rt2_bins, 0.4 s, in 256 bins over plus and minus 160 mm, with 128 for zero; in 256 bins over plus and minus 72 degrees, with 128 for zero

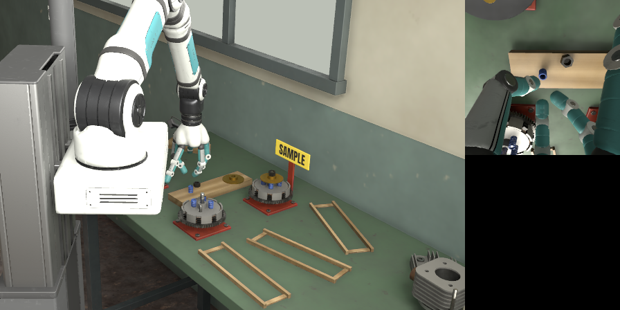R 218 539 94, 0 0 -100, 96 -28 0, 22, tips 0 -19 147, 112 -36 130, 11 15 146, -11 15 147, -112 -36 130. Base. Camera 228 -1237 904, 6 92 -39, 100 -5 4

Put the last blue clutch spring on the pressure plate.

0 128 128 106 128 128 128 220 128 128 128 128 128 128 128 128 128 128 128 128 128 128 128 128 128 128
